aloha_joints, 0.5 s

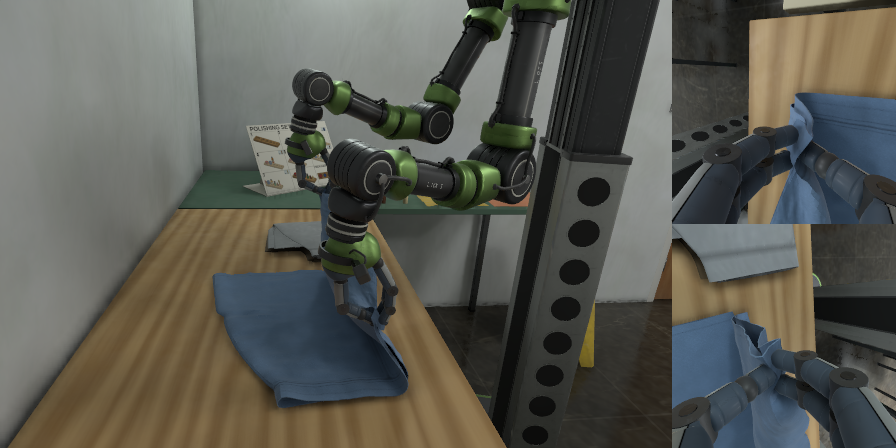R joints -38 23 87 -5 -99 -159, 452 88 1035, -45 -13 -89, -85 -24 46, 0, tips 0 -14 143, 12 -1 145, -12 -1 145. L joints 47 -2 105 6 -94 149, 289 476 946, -47 -13 -87, 84 23 -49, 0, tips 0 18 143, 12 3 145, -12 2 145. Torso joints 769. Base. Camera 273 1104 1312, 14 -93 -33, -99 -16 4
[0.812, -0.035, 1.839, 0.099, -1.640, 2.606, 0.00, 0.000, 0.018, 0.143, 0.012, 0.003, 0.145, -0.012, 0.002, 0.145, -0.663, 0.410, 1.519, -0.086, -1.726, -2.772, 0.00, 0.000, -0.014, 0.143, 0.012, -0.001, 0.145, -0.012, -0.001, 0.145, 0.769, 0.000, 0.000, 0.000]

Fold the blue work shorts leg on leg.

[0.757, 0.081, 1.658, 0.062, -1.629, 2.657, 0.00, 0.000, 0.000, 0.135, 0.012, 0.017, 0.137, -0.012, 0.017, 0.136, -0.628, 0.576, 1.181, -0.068, -1.581, -2.791, 0.00, 0.000, 0.003, 0.134, 0.012, -0.015, 0.137, -0.012, -0.015, 0.137, 0.769, 0.000, 0.000, 0.000]
